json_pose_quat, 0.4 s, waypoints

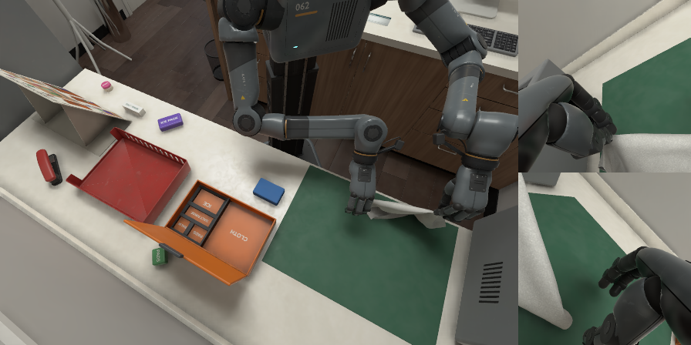R 546 19 73, 10 -2 -99, 93 -36 10, 55, tips 17 11 124, 27 83 125, 6 83 125, -16 83 121. L 646 176 160, 10 -5 -99, -91 39 -11, 0, tips 16 -47 121, 24 -52 125, 6 -51 123, -13 -47 121. Base. Camera 747 -298 800, -45 5 -89, 22 97 -5
{"right": {"position": [0.546, 0.019, 0.073], "rotation": [0.039, 0.824, 0.565, 0.035], "gripper": 0.055, "thumb": [0.017, 0.011, 0.124], "index": [0.027, 0.083, 0.125], "middle": [0.006, 0.083, 0.125], "ring": [-0.016, 0.083, 0.121]}, "left": {"position": [0.646, 0.176, 0.160], "rotation": [0.030, -0.549, 0.834, -0.048], "gripper": 0.000, "thumb": [0.016, -0.047, 0.121], "index": [0.024, -0.052, 0.125], "middle": [0.006, -0.051, 0.123], "ring": [-0.013, -0.047, 0.121]}, "base": [0.000, 0.000, 0.000]}

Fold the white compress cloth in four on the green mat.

{"right": {"position": [0.553, 0.044, 0.039], "rotation": [0.003, 0.856, 0.517, 0.012], "gripper": 0.043, "thumb": [0.017, 0.016, 0.124], "index": [0.027, 0.080, 0.125], "middle": [0.006, 0.081, 0.125], "ring": [-0.016, 0.081, 0.121]}, "left": {"position": [0.646, 0.177, 0.159], "rotation": [0.029, -0.549, 0.834, -0.049], "gripper": 0.001, "thumb": [0.022, -0.076, 0.104], "index": [0.022, -0.031, 0.114], "middle": [0.006, -0.043, 0.119]}, "base": [0.000, 0.000, 0.001]}
